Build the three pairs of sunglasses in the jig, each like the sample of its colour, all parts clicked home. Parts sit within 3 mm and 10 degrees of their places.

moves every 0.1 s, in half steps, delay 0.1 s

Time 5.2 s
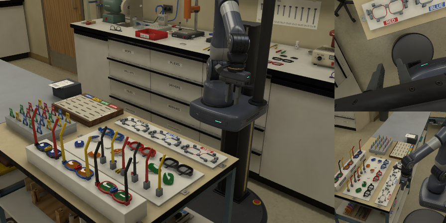C524 R557637576496600494425501566029e558534652

R380514487
R382512486498500504500
R382514489497500503500
R380514487495500504500
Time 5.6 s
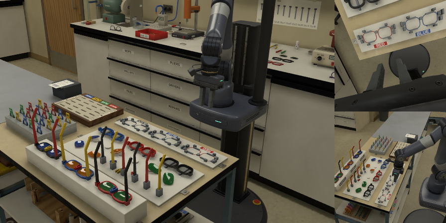C524 R531640574494600493425500566029e555535646

R380514487
R382512486498500504500
R383512487498498504500
R387514489498498504500
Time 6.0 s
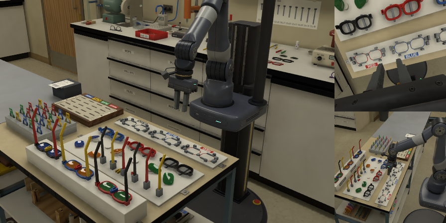C524 R506643571493599491425501566029e546537637

R399512490497500503500
R424508492
R452504494498500504500
R479502497
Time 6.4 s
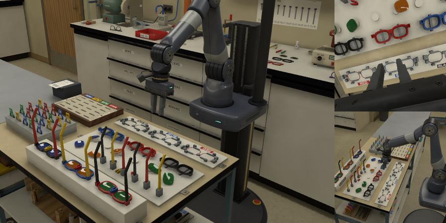C524 R485646569492599489424501565029e536541630

hold
hold
hold
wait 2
R500498503
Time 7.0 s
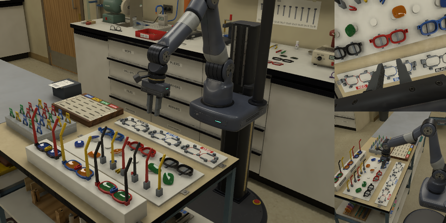C524 R482646569490599489424500565029e534542629

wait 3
R495512497500502497500
R488528489503502495500
R475554480508502493500
R465574472509502492500
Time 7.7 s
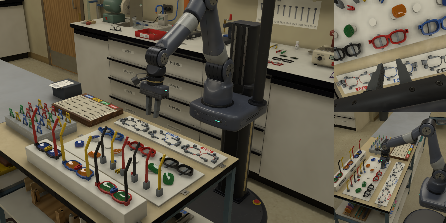C524 R481649568492599490425500566029e532544626

R461584467509502492500
R463584466509502492500
R473560475506502495500
R484536488505502496500
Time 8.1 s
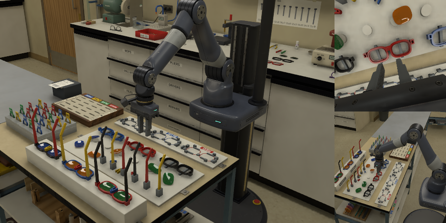C524 R473666561498600498426500567029e519556612

R493516495
hold
hold
hold
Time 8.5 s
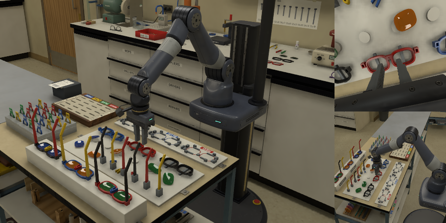C524 R471672559500600500427500568029e515561609

R503504503
R505510506497498500500
R507518505
R504524505500498500500
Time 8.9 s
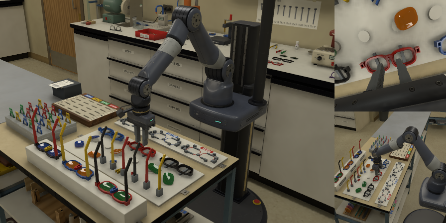C524 R471673559500600499426501567029e515561609

R501524502
R501520502
R501512502
R500506503500500500484
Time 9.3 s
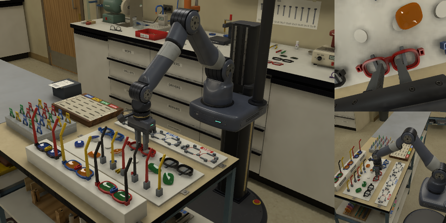C524 R472679559500600499426501567029e514563607

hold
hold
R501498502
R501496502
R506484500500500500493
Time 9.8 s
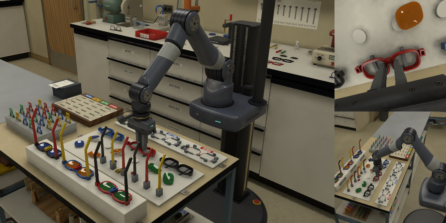C524 R472679559500600499426500567018e513564607

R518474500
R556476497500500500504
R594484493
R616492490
